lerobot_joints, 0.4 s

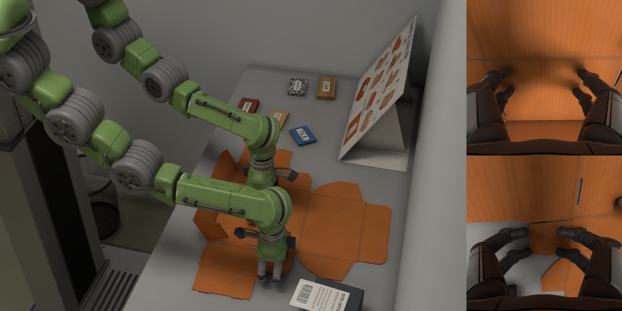R joints 1 42 -5 52 156 108 52, 624 -161 6, 0 19 -98, -4 98 19, 39, tips 18 -29 132, 18 26 131, -18 25 131, -18 -29 132. L joints -21 12 43 35 35 -109 146, 547 19 16, 0 0 -100, 0 -100 0, 106, tips 18 61 146, 18 -61 146, -18 -61 146, -18 60 146. Torso joints 729. Base. Camera 876 -1178 1253, -24 72 -65, 96 29 -4
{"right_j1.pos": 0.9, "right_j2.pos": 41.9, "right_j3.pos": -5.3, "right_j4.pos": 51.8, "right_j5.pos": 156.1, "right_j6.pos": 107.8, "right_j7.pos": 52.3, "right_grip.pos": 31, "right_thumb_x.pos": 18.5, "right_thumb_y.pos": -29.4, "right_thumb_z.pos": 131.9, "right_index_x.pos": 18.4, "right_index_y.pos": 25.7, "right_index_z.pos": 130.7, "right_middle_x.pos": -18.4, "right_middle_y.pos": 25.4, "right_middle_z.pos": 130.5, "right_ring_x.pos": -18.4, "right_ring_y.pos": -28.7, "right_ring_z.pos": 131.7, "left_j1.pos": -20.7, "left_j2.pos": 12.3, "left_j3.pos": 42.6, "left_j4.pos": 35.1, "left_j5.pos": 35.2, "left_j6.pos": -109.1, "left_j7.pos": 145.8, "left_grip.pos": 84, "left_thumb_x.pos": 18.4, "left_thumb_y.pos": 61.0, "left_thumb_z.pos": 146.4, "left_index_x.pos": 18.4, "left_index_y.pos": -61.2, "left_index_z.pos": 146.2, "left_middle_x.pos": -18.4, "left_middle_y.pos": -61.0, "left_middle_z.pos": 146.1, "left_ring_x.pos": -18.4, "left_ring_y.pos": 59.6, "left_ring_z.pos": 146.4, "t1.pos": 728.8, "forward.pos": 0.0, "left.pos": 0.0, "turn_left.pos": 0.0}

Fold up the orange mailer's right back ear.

{"right_j1.pos": 0.0, "right_j2.pos": 41.0, "right_j3.pos": -3.6, "right_j4.pos": 54.2, "right_j5.pos": 154.1, "right_j6.pos": 112.4, "right_j7.pos": 51.6, "right_grip.pos": 19, "right_thumb_x.pos": 18.5, "right_thumb_y.pos": -20.8, "right_thumb_z.pos": 129.1, "right_index_x.pos": 18.4, "right_index_y.pos": 25.8, "right_index_z.pos": 130.7, "right_middle_x.pos": -18.4, "right_middle_y.pos": 25.2, "right_middle_z.pos": 131.1, "right_ring_x.pos": -18.4, "right_ring_y.pos": -22.1, "right_ring_z.pos": 129.7, "left_j1.pos": -20.8, "left_j2.pos": 12.0, "left_j3.pos": 40.2, "left_j4.pos": 35.2, "left_j5.pos": 33.5, "left_j6.pos": -105.9, "left_j7.pos": 144.3, "left_grip.pos": 84, "left_thumb_x.pos": 18.4, "left_thumb_y.pos": 60.6, "left_thumb_z.pos": 146.3, "left_index_x.pos": 18.4, "left_index_y.pos": -60.2, "left_index_z.pos": 147.1, "left_middle_x.pos": -18.4, "left_middle_y.pos": -55.7, "left_middle_z.pos": 148.3, "left_ring_x.pos": -18.4, "left_ring_y.pos": 64.5, "left_ring_z.pos": 147.4, "t1.pos": 727.5, "forward.pos": 0.0, "left.pos": 0.1, "turn_left.pos": 0.0}
